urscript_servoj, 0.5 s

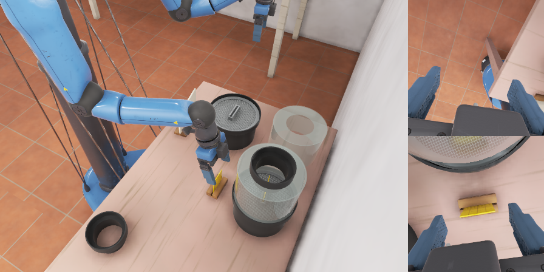R joints -8 1 95 -5 -82 18, 498 -172 916, 25 -4 -97, -17 -99 0, 86. L joints 27 17 98 0 -115 -27, 478 418 1038, 0 0 -100, 0 -100 0, 94. Torso joints 831. Base. Camera 634 -690 1728, -21 60 -77, 94 33 0
servoj([-0.1463, 0.0233, 1.6589, -0.0807, -1.4349, 0.3150]) # right
rq_move(22) # right
servoj([0.4701, 0.3000, 1.7122, -0.0001, -2.0109, -0.4701]) # left
rq_move(0) # left
set_torso([0.831])
set_base([0.000, 0.000, 0.0000])

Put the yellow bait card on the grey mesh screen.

servoj([-0.1497, 0.0330, 1.5144, -0.0858, -1.3018, 0.3385]) # right
rq_move(33) # right
servoj([0.4700, 0.2997, 1.7132, -0.0001, -2.0112, -0.4700]) # left
set_base([0.000, 0.000, 0.0001])
